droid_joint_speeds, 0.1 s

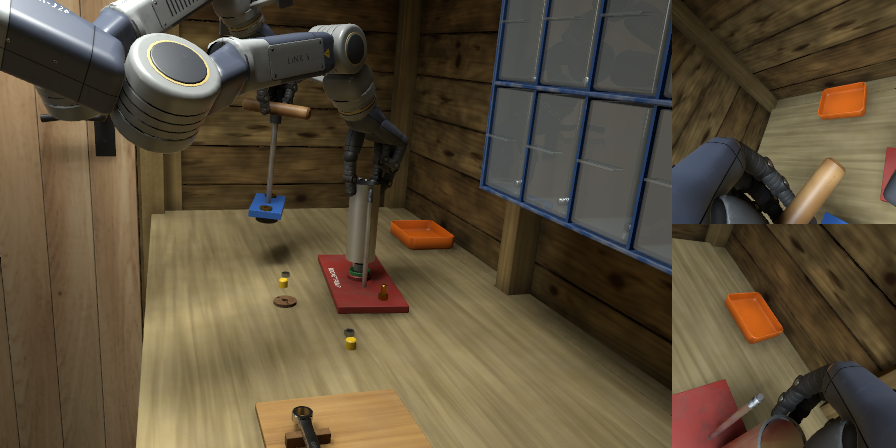R joints -10 70 -53 43 46 -62 9, 642 115 172, -4 2 -100, 82 57 -2, 42, tips 16 14 124, 24 71 126, 6 72 125, -10 43 56, -22 42 51. L joints -54 72 63 106 -78 -83 1, 498 236 283, 0 0 -100, -71 -71 0, 18, tips 14 -26 125, 20 -63 125, 4 -55 126, -13 -54 122, -28 -57 109. Torso joints 622. Base. Camera 429 -817 377, 17 95 -27, 99 -16 5

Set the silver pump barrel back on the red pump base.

[-0.05, -0.07, 0.00, -0.11, -0.03, 0.13, -0.04, 0.71, 0.000, 0.000, 0.000, 0.000, 0.000, 0.000, 0.000, 0.000, 0.000, 0.000, 0.000, 0.000, 0.000, 0.000, 0.000, 0.00, 0.00, 0.00, 0.00, 0.00, 0.00, 0.00, 0.96, 0.000, 0.000, 0.000, 0.000, 0.000, 0.000, 0.000, 0.000, 0.000, 0.000, 0.000, 0.000, 0.000, 0.000, 0.000, 0.000, 0.000, 0.000, 0.00]
